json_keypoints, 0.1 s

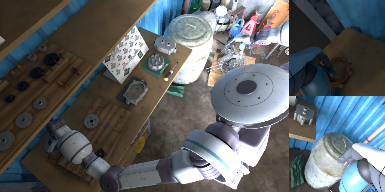R 299 -653 151, 0 0 -100, 94 -35 0, 119, tips 21 -14 152, 30 130 154, 6 130 155. L 782 683 27, -10 -4 -99, 1 -100 3, 17, tips 24 -32 133, 26 -84 135, 8 -54 93. Base. Camera 191 407 1185, 32 -29 -90, -75 -66 -5
{"right": {"points": [299.9, -653.0, 271.4, 234.2, -629.1, 151.7, 364.5, -677.7, 151.2], "thumb": [21.3, -13.6, 151.9], "index": [29.9, 129.6, 153.6], "middle": [5.8, 130.3, 154.5]}, "left": {"points": [794.5, 687.4, 146.4, 782.6, 664.8, 27.8, 782.3, 701.6, 26.5], "thumb": [24.4, -32.0, 133.2], "index": [25.7, -84.5, 135.2], "middle": [8.2, -53.9, 93.2]}, "base": [0.0, 0.0, 0.000]}

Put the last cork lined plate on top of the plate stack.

{"right": {"points": [299.8, -653.1, 271.4, 234.1, -629.2, 151.6, 364.4, -677.8, 151.1], "thumb": [21.2, -13.5, 151.9]}, "left": {"points": [793.9, 689.2, 136.2, 783.1, 667.0, 17.3, 782.5, 703.8, 16.2], "thumb": [24.0, -31.7, 133.2], "index": [25.5, -83.9, 135.7], "middle": [8.2, -53.9, 93.4]}, "base": [0.1, 0.1, 0.000]}
